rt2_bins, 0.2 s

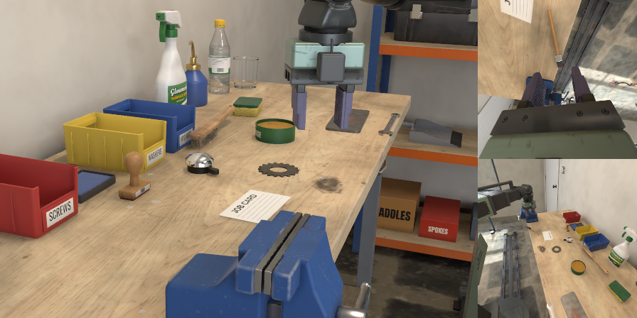R 446 -403 188, 0 0 -100, -43 90 0, 47. Camera 1242 -235 393, -89 -32 -31, -34 94 2

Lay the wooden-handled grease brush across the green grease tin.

0 128 128 120 128 128 128 128
